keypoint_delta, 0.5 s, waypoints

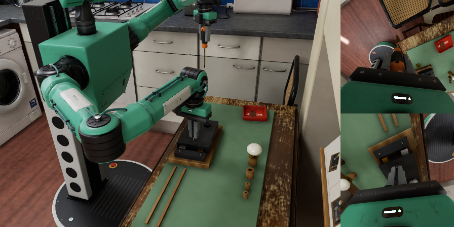R 53 627 914, 1 100 0, -86 0 51, 7. L 137 447 1420, 0 100 -1, 55 -1 -83, 31. Base. Camera 1469, -2 51 86, 100 5 0

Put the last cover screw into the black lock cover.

R500505499494499503506499496 L500500500482500526517499474 B500500500
